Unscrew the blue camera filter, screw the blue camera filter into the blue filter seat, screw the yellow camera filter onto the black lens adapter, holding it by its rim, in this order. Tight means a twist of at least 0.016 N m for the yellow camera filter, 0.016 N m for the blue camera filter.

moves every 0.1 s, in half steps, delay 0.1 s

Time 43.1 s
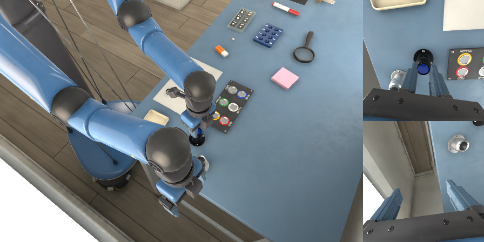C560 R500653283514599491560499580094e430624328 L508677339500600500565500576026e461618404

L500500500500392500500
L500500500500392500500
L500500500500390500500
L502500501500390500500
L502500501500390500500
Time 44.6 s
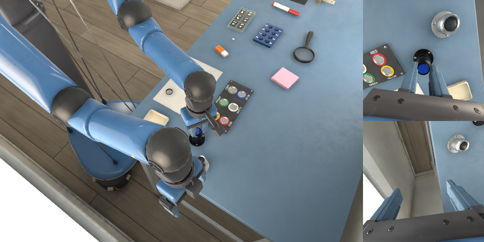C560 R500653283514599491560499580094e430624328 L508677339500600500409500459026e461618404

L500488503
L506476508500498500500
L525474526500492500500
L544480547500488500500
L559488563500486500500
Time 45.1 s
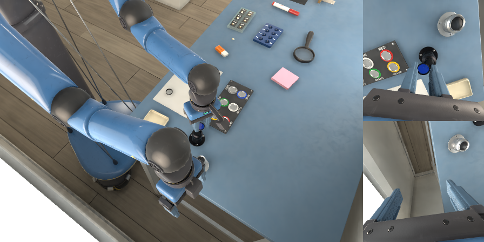C560 R500653283514599491560499580094e430624328 L511673343500600500410500456026e462619405

L567496572500484500500
L569500574502484501500
L570500572500486500500
L570498572500486500500
L569498574500484500500
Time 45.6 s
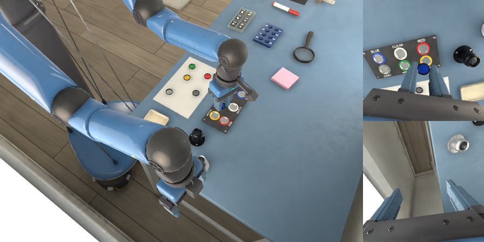C560 R500653283514599491560499580094e430624328 L528672361500600500417500444026e470621415

L569498574500484500500
L569502574501484498500
L562508566501484498500
L553518555500486500500
L531532534500488500500
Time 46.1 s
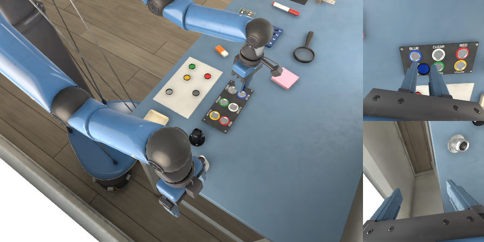C560 R500653283514599491560499580094e430624328 L548673382500600500427500431026e480618424

L510544513501490498500
L499538502501494498500
L498524499498496499500
hold
L500502500
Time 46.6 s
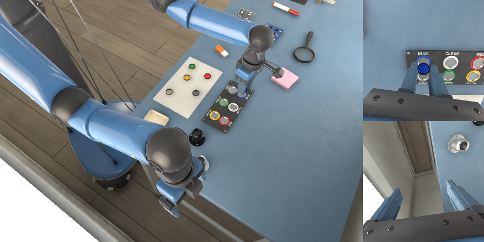C560 R500653283514599491560499580094e430624328 L551682385500600500432500426026e482616425

L500500500
hold
L498500499
L498508499
L500518500
L500522500
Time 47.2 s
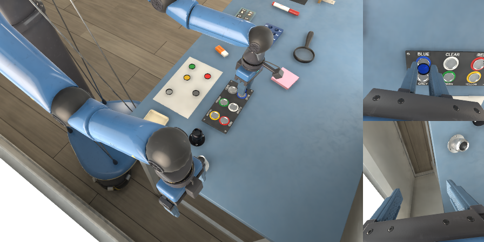C560 R500653283514599491560499580094e430624328 L551683385500600500432500426026e482616425

L500524500
L500518500
L500510500
hold
hold
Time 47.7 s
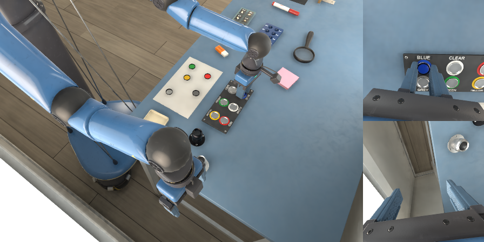C560 R500653283514599491560499580094e430624328 L551688385500600500432500426026e484614425

hold
L500502500500546500500
L500502500500592500500
L500502500500610500500
L500502500500610500500
